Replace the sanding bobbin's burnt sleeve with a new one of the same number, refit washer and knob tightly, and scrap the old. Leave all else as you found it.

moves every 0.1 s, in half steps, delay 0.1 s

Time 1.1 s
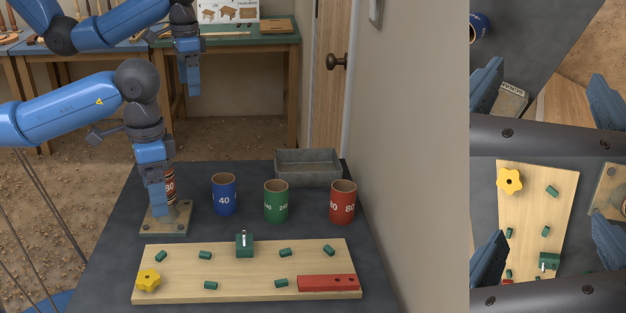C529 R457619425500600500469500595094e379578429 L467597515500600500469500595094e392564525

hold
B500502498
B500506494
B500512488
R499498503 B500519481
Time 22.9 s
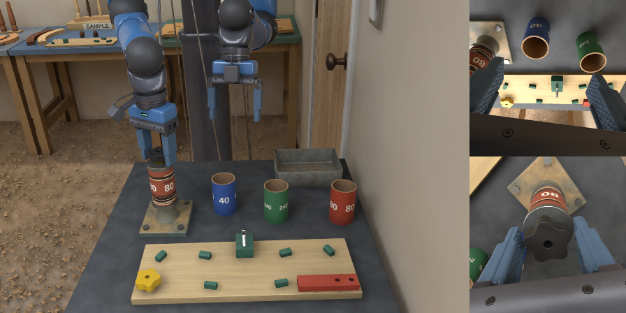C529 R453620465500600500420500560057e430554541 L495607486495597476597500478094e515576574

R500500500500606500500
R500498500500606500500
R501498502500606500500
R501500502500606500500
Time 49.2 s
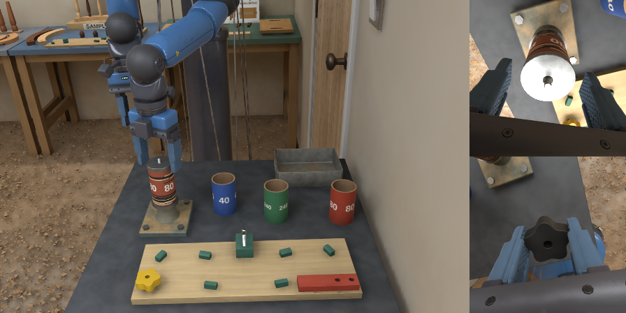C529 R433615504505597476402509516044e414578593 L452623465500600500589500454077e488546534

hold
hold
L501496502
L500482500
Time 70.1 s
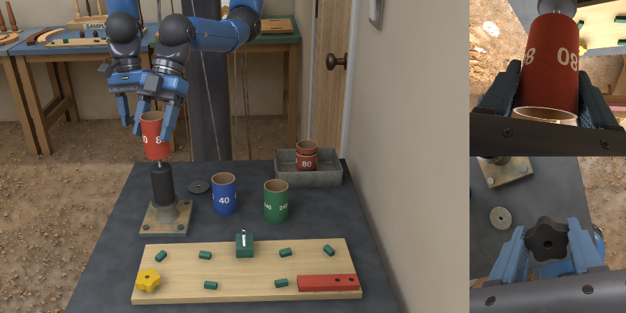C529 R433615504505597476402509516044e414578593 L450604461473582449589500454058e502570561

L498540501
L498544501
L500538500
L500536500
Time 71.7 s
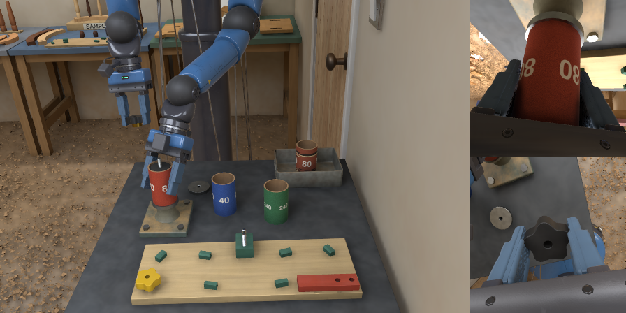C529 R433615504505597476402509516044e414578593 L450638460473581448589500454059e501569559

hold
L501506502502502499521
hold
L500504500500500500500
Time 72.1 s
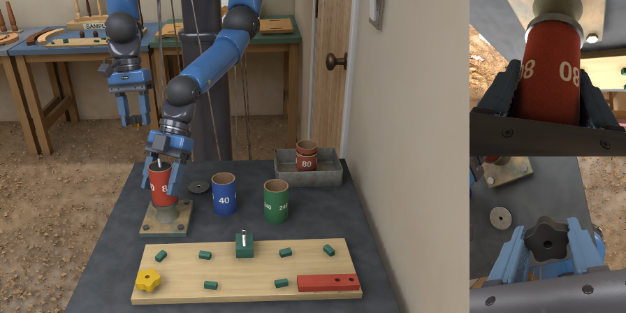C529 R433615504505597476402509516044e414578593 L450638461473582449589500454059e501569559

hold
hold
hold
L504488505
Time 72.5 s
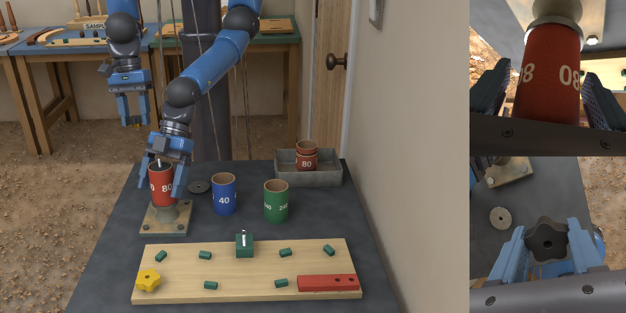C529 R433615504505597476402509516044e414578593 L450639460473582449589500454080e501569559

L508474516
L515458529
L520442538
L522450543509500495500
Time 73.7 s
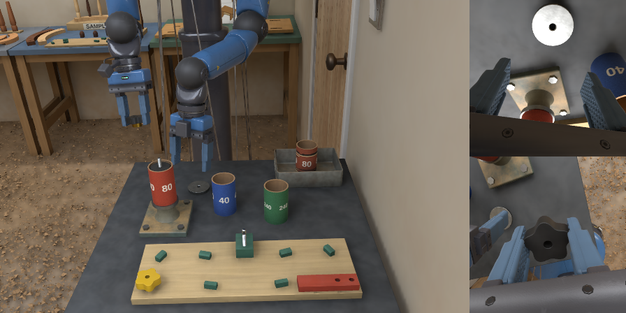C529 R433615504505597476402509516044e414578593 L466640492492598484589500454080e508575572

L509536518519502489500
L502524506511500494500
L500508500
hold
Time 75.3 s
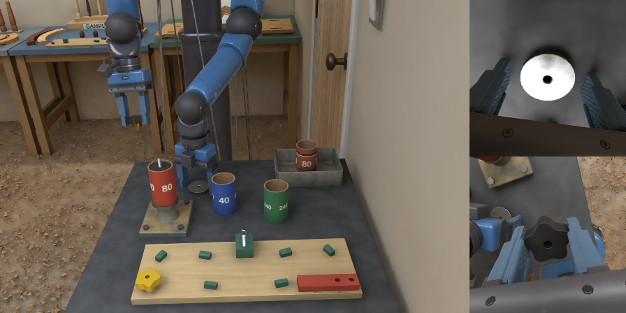C529 R433615504505597476402509516044e414578593 L469661498500600500589500454080e503571563

hold
L500500500500500500466
hold
hold
hold
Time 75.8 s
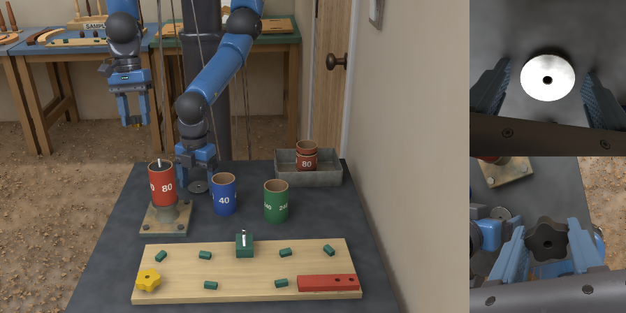C529 R433615504505597476402509516044e414578593 L469661498500600500589500454073e503571563

hold
hold
L500492500
L500478500
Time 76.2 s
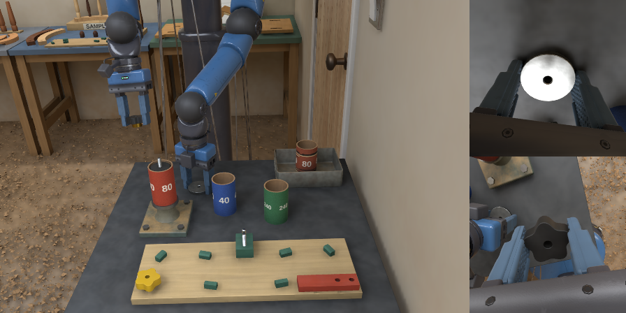C529 R433615504505597476402509516044e414578593 L469661498500600500589500453057e503571563

L500454500
L498426501
L498410501
L500402500
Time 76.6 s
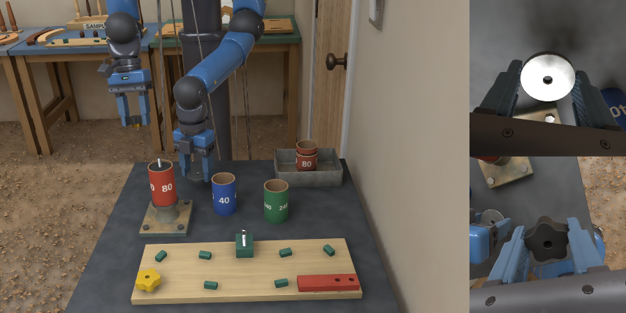C529 R433615504505597476402509516044e414578593 L469652498500600500589500454057e505572567

L501400497
L502400493
L507404478
L512414457
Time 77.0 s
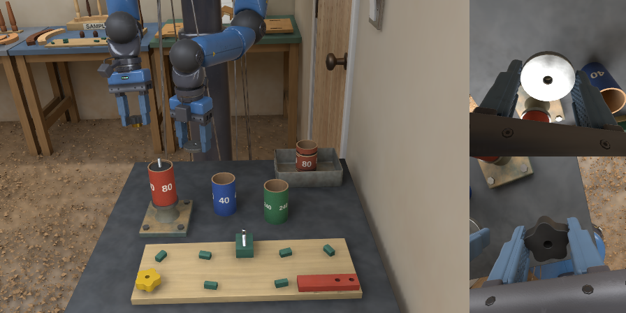C529 R433615504505597476402509516044e414578593 L469627497500600500588500453057e506573568

L517436434
L516466415
L499488409
L467496414
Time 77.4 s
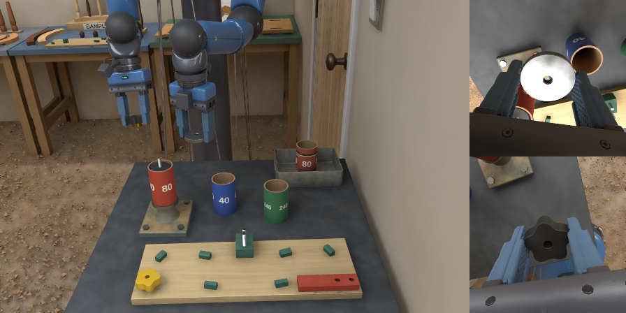C529 R433615504505597476402509516044e414578593 L472616481500600500589500454057e503568557

L440496428
L422496447498498501500
L424496466
L439496477
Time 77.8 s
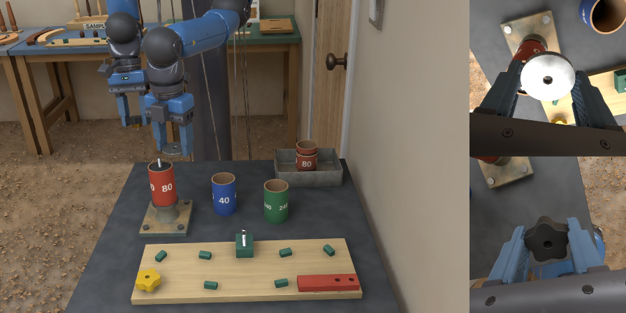C529 R433615503505597476402509516044e414578593 L459616467500600501589500454057e495556540

L462498488
hold
hold
hold
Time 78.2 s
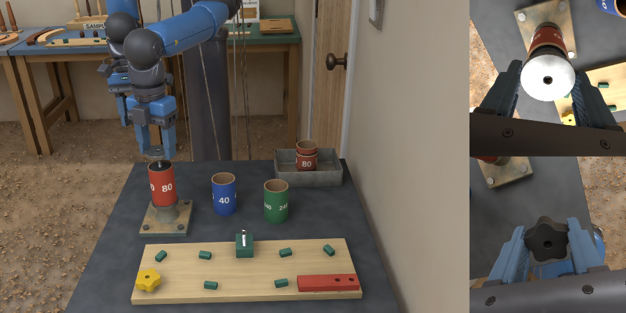C529 R433615504505597476402510516044e414578593 L452616465500600500589500454057e489549535

hold
L498498501
hold
L498504501
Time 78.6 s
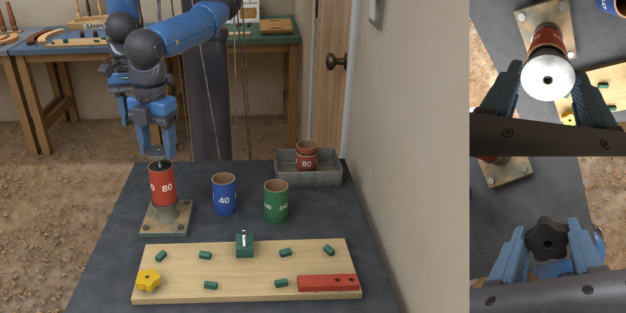C529 R433615504505597476402509516044e414578593 L452616465500600500589500454057e489549535

L500510500
L500518500
L500522500
L501524502
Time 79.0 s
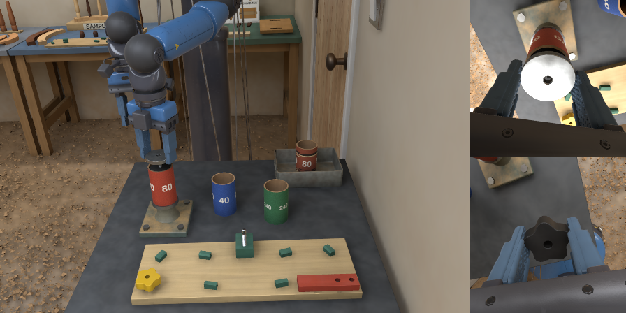C529 R433615504505597476402509516044e414578593 L452619465500600500589500454057e489548535

L501522502
L500514500
L500502500
hold
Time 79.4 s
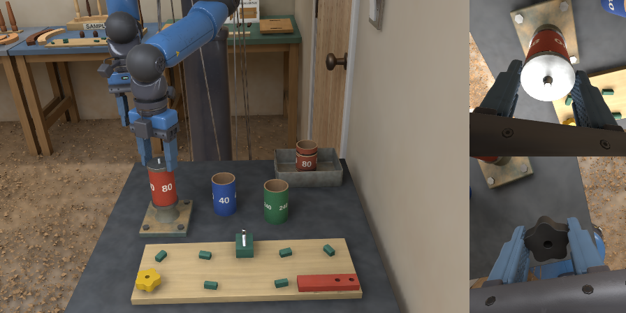C529 R433615504505597476402509516044e414578593 L452623464500600500589500454057e488547534

hold
L500500500500500500523
hold
hold
hold
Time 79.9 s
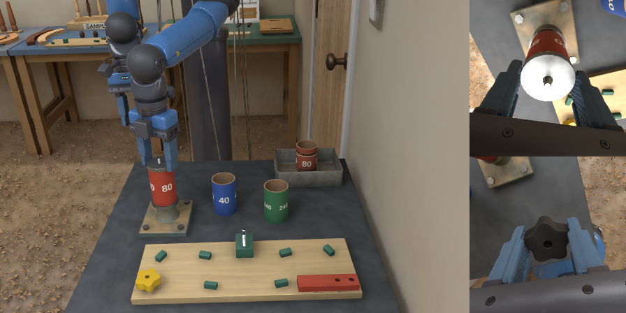C529 R433615504505597476402509516044e414578593 L452623465500600500589500454059e488547534

hold
hold
L501496502
L501478502
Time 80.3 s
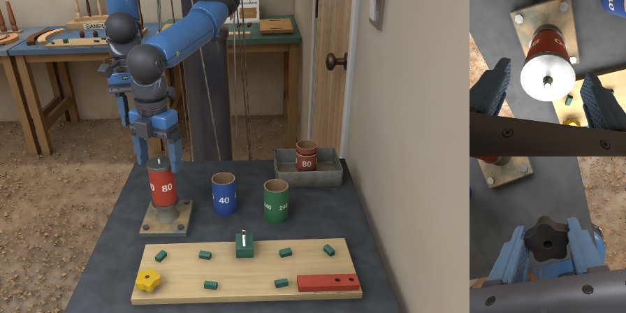C529 R433615504505597476402509516044e414578593 L452623465500600500589500454080e488547534

R501498497 L505462502
R510488481503496501500 L536462506500490500500
R520478461508492504500 L573472514502480499500
R533476437512488504500 L598486518502480499500
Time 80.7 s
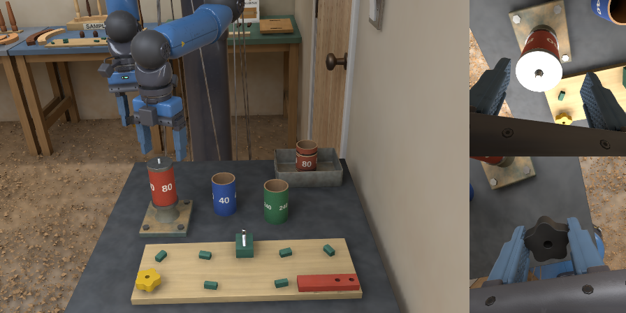C529 R434614501505597478401509514044e414578591 L458616466500600500591500459080e491551537

R543480419515486505500 L609496518500482500500
R548488408515484505500 L612502522500482500500
R547496407513486506500 L610504522502480499500
R543506412512486504500 L604502522501480497500
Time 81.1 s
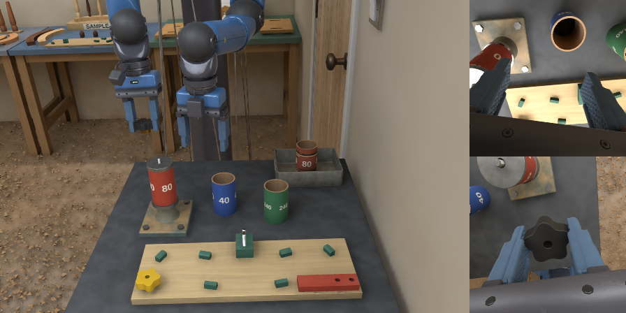C529 R444611483503599489400503504044e421572567 L481615470499600500596501472080e503562546

R539514420512486504500 L597500521499482498500
R530518436510488503500 L579500518500486500500
R522518456507490502500 L558500513500490500500
R511514477504494501500 L532500507
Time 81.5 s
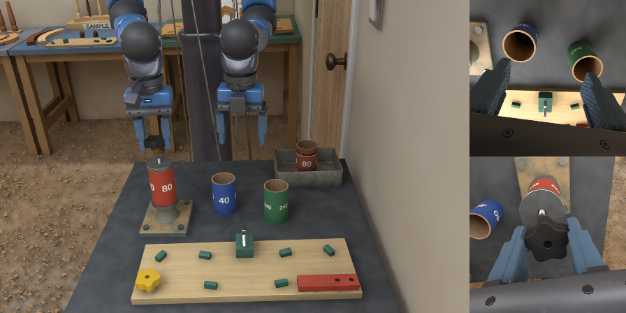C529 R452614467500600499400500495044e428558546 L500616474499600500599501485080e513567552

hold
R498500501
hold
hold
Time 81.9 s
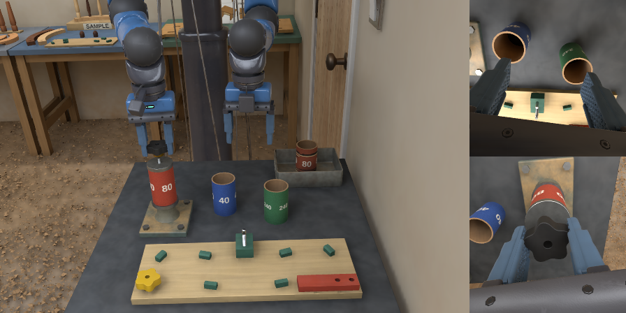C529 R452615465500600500400500493044e430555541 L503616475500600500599500486080e514568553

hold
R502504499
R500512500
R501518502
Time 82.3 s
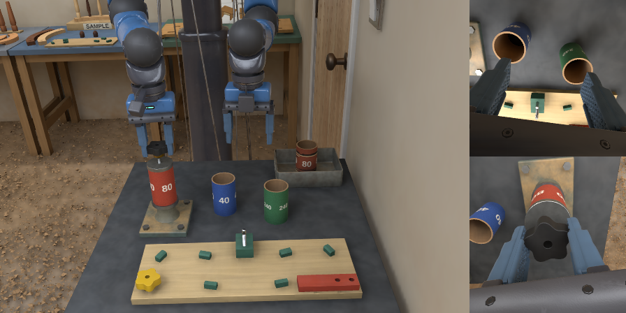C529 R453616465500600500400500493044e430555541 L503616475500600500599500486080e514568553

R499520503500508500500
R501514502500544500500
R501506502500582500500
R501506502500598500500
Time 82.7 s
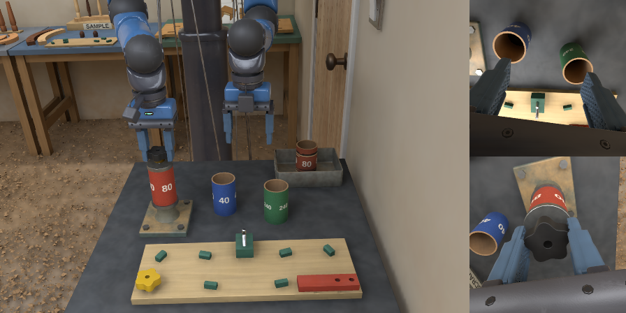C529 R452619465500600500401500516044e430554541 L503615475500600500599500486080e514568553

R501506502500604500500
R501506502500604500500
R501506502500604500500
R501506502500604500500
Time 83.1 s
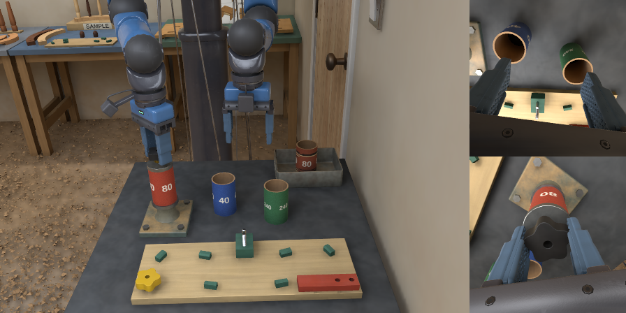C529 R452619465500600500440500580044e430554541 L503615475500600500599500486080e514568553

R501506502500602500500
R503506501500602500500
R503506501500604500500
R502506499500604500500
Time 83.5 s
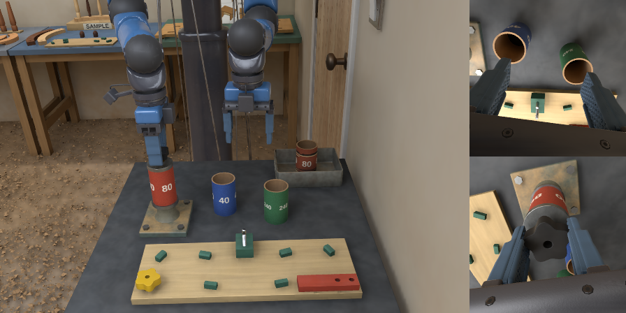C529 R452619465500600500514500599044e430554541 L503615475500600500599500486080e514568553

R502506499500604500500
R502506499500604500500
R502506499500604500500
R502506499500604500500
